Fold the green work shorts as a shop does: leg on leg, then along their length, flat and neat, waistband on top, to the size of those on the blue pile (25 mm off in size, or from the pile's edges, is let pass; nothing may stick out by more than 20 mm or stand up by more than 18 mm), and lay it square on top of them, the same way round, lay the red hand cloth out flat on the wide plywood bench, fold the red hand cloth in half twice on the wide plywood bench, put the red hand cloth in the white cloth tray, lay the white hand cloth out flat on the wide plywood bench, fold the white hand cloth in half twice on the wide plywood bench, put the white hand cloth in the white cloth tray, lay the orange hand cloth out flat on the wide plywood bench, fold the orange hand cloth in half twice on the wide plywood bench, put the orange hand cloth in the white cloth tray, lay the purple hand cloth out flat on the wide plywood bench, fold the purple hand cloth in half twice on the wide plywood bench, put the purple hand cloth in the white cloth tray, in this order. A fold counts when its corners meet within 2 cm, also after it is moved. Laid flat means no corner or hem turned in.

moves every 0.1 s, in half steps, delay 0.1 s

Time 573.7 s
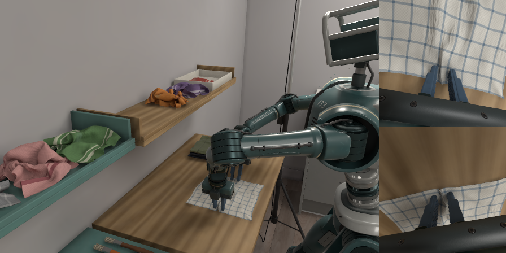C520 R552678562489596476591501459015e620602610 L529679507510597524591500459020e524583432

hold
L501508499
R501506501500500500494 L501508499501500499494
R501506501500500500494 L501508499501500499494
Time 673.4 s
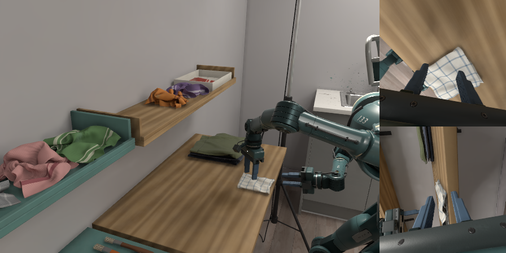C520 R605675560412518544522597505033e691662601 L565662542500600500471500596054e574575475

L529506517500532500500
L528506515500534500500
L525506515500534500500
L524506516500532500500
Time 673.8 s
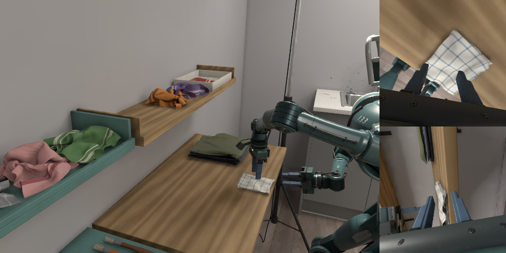C520 R605675560412518544522597505033e691662601 L571663545500600500497500600054e575576478

L522508518500532500500
L521512519501532499500
L519518518501528499500
L518528519500524500500
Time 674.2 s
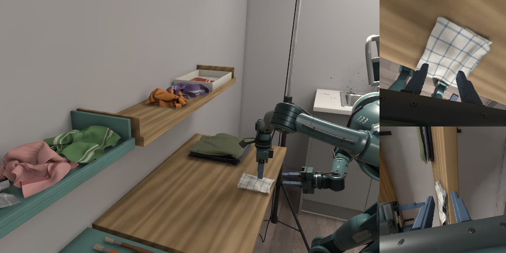C520 R605675560412518544522597505033e691662601 L576665549500600500522500598054e575579481

L515536519501522501500
L511536512500518500500
L505528506500512500500
L498520504
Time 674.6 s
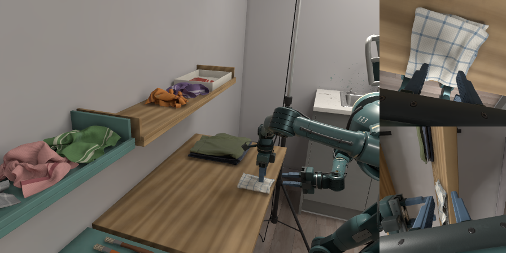C520 R605675560412518544522597505033e691662601 L580672553500600500538500592054e576584486

L496516501500502500500
L492512500
L489508500
L489504500500500500497
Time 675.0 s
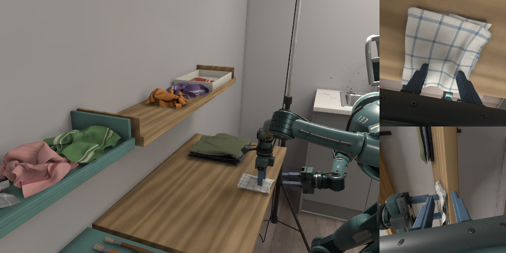C520 R605675560412518544522597505033e691662601 L579676553500600500541500591054e576586487

L493502498500500500509
L497500500
hold
hold
